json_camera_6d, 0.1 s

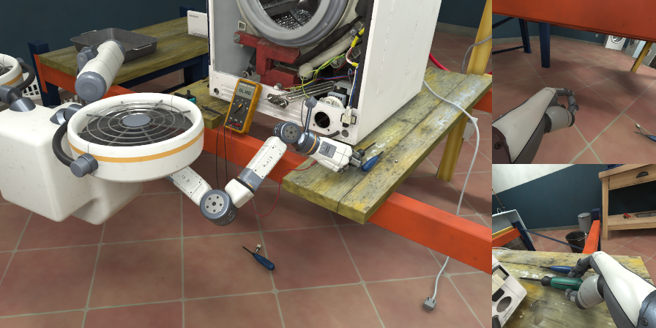R 289 -13 1259, 50 27 82, 77 29 -56, 21, tips 14 30 124, 23 64 125, 6 67 126, -10 43 56, -22 42 51. L -374 85 1718, 71 64 30, -20 59 -79, 0, tips 33 -78 94, 28 -110 122, 6 -40 64, -10 -38 59, -22 -38 55. Camera 1238, 1 -85 -53
{"right": {"position": [0.289, -0.013, 1.259], "rotation": [0.388, -0.919, 0.067, 0.775, 0.286, -0.564], "gripper": 0.021, "thumb": [0.014, 0.030, 0.124], "index": [0.023, 0.064, 0.125], "middle": [0.006, 0.067, 0.126], "ring": [-0.010, 0.043, 0.056], "little": [-0.022, 0.042, 0.051]}, "left": {"position": [-0.374, 0.085, 1.718], "rotation": [0.680, -0.497, -0.540, -0.196, 0.586, -0.786], "gripper": 0.000, "thumb": [0.033, -0.078, 0.094], "index": [0.028, -0.110, 0.122], "middle": [0.006, -0.040, 0.064], "ring": [-0.010, -0.038, 0.059], "little": [-0.022, -0.038, 0.055]}}

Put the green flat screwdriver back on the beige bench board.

{"right": {"position": [0.289, -0.005, 1.264], "rotation": [0.388, -0.919, 0.068, 0.775, 0.285, -0.564], "gripper": 0.005, "thumb": [0.017, 0.047, 0.119], "index": [0.022, 0.055, 0.122], "middle": [0.006, 0.060, 0.123], "ring": [-0.010, 0.043, 0.056], "little": [-0.021, 0.041, 0.052]}, "left": {"position": [-0.374, 0.085, 1.718], "rotation": [0.679, -0.497, -0.540, -0.196, 0.586, -0.786], "gripper": 0.000, "thumb": [0.033, -0.078, 0.095], "index": [0.028, -0.110, 0.122], "middle": [0.006, -0.040, 0.064], "ring": [-0.010, -0.037, 0.059], "little": [-0.022, -0.038, 0.055]}}
